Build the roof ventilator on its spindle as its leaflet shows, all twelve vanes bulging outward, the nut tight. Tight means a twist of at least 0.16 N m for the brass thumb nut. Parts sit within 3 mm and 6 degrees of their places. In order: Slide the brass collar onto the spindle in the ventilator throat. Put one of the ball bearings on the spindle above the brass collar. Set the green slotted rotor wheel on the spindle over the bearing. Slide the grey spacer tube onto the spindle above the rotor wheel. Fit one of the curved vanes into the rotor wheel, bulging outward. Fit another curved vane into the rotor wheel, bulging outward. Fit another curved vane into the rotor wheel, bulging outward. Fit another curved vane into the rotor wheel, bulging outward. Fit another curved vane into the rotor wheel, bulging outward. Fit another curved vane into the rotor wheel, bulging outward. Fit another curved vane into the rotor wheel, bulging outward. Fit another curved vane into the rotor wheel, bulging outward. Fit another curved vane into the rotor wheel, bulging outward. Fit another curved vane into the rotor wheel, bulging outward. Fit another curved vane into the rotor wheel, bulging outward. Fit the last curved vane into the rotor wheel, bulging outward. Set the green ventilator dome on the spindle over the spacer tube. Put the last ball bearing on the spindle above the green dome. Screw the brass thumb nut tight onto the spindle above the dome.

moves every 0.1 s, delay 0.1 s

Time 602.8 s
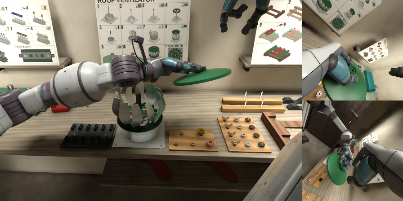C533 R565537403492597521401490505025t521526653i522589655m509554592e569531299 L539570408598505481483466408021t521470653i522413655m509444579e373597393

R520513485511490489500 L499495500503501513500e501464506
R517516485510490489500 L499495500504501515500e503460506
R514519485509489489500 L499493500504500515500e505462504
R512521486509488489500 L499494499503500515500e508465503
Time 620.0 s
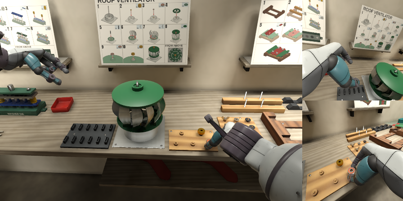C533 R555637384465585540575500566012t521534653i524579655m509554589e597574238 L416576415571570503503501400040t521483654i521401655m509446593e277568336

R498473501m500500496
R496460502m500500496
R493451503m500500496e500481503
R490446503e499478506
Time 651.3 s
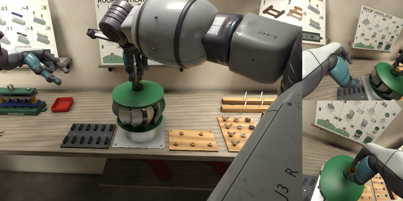C533 R486582413500600500540500592013t521535653i524580656m509556587e561530308 L416576415571570503503501400040t521483654i521401655m509446593e277568336

Rt496497500i503503500
R500501500t489501500i511499500
Rt483506500i516494500
Rt484510500i515491500
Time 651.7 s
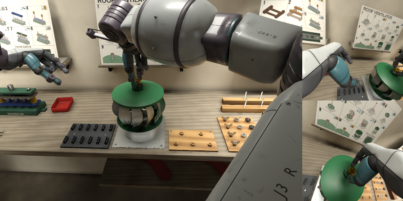C533 R486582413500600500540500592018t517531653i528584656m509556587e560530308 L416576415571570503503501400040t521483654i521401655m509446593e277568336

Rt492509500i508492500
Rt500509500i500491499
Rt506510499i495491498
Rt507509499i494491498
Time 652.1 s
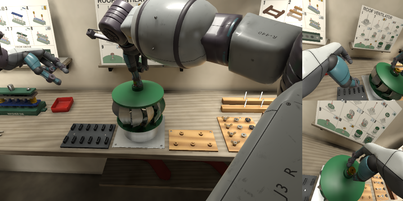C533 R486582413500600500540500592003t503542653i542573655m509556587e561530308 L416576415571570503503501400040t521483654i521401655m509446593e277568336

Rt508505500i496495499
Rt509504500i496496499
Rt510503499i495496498
Rt511503499i493497498
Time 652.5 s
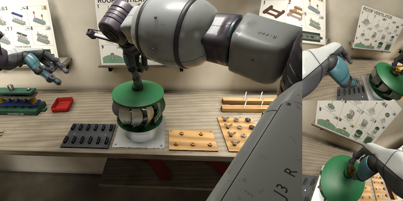C533 R486582413500600500540500592002t506542653i539573656m509556587e561530308 L416576415571570503503501400040t521483654i521401655m509446593e277568336

Rt511504498i492496497
Rt512505498i492496497
Rt512506498i493495498
Rt511507498i494493498
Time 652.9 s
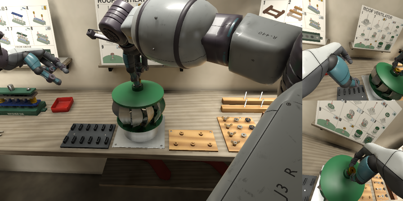C533 R486583413500600500540500592010t513537653i530578655m509556587e561530308 L416576415571570503503501400040t521483654i521401655m509446593e277568336

hold
Rt504498500i498502500
Rt501496500i499505500
Rt499496500i502504500
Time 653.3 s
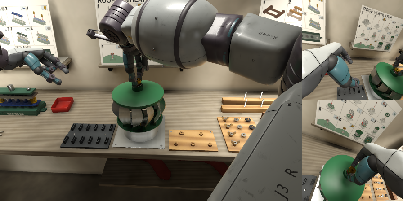C533 R486583413500600500540500592013t521534653i523580655m509556587e561530308 L416576415571570503503501400040t521483654i521401655m509446593e277568336

Rt492499500i508501500
Rt485504500i514496500
Rt483509500i516492500
Rt488510500i511491500
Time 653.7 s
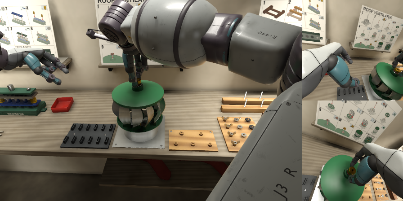C533 R486582413500600500540500592017t514532653i532582655m509556587e561530308 L416576415571570503503501400040t521483654i521401655m509446593e277568336

Rt497509499i503492499
Rt504509499i496491498
Rt507509499i494491498
Rt508505500i496494499
